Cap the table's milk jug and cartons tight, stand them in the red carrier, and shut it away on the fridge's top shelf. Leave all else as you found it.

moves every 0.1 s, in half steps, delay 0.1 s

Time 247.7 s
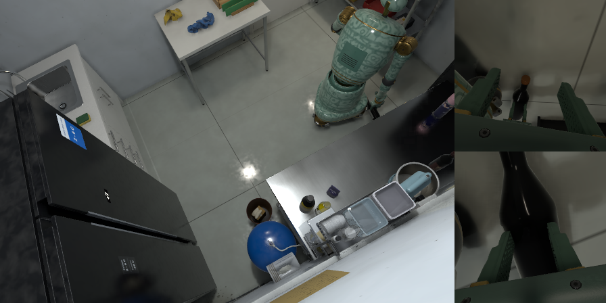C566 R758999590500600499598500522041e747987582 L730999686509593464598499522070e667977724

hold
R504506500501500498505
hold
hold
hold
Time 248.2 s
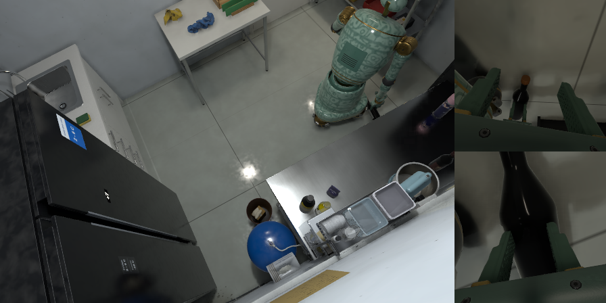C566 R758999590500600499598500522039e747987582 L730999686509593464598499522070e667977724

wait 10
R500500500500500500500
hold
R500502500500500500505
hold
R500500500500500500505
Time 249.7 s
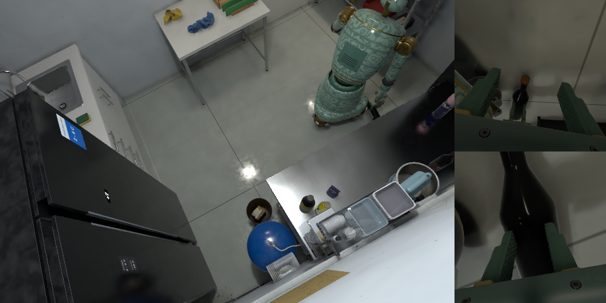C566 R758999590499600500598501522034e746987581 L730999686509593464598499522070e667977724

R500500500500500500505
R500502500500500500505
R500502500500500500505
R500504500500500500540 L501500498500500500496
R502508501501500498540 L501502494501500498500
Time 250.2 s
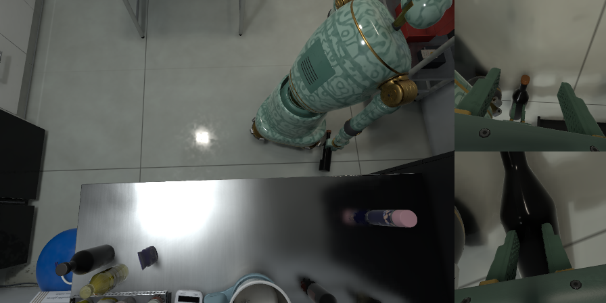C576 R683944363499600500598501479030e668819360 L699898462492593463598500478068e658808523

R506508500500502498540 L496504488502498496500
R504498500500502500525 L492508476504498494500
R502490502500500500500 L490512464504496490500
R500482508500496500500 L486518454506496488500
R504478522500494500500 L486520450508496488500
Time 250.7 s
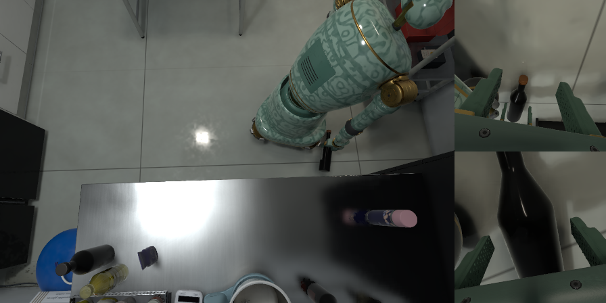C576 R684944363500600500598500478092e667819359 L697900457498594466598495480066e655811518

R508484536500492498500 L484520448510496488500
R510492544500490498500 L484518448510496490500
R508496544500490500500 L484518452510496492500
R508496542500490500500 L486516458508496492500
R506498530500492500500 L490510472506498494500
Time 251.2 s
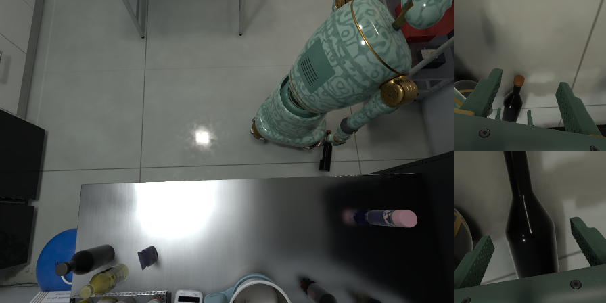C576 R686941372500600500599500486092e663818362 L693905445507596473598488482066e651816509

R504498520500496500500 L494506482504498498500
hold
R500500502
hold
hold
